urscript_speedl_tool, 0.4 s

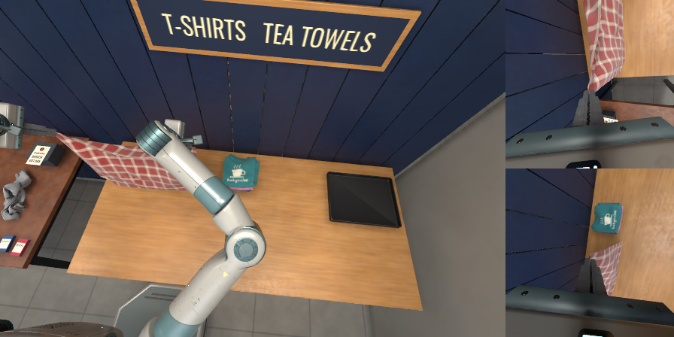R -205 696 452, 4 87 49, -9 49 -87, 2. L -695 695 500, 5 87 49, -8 49 -87, 2. Base. Camera 1970, 3 88 47, 100 -4 0

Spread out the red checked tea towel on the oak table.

speedl(in_tool([0.004, -0.069, 0.066, 0.14, -0.02, 0.01]), a=5) # right
rq_move(255) # right
speedl(in_tool([-0.014, -0.068, 0.067, 0.15, 0.00, 0.00]), a=5) # left
rq_move(255) # left
set_base([0.000, 0.000, 0.000])
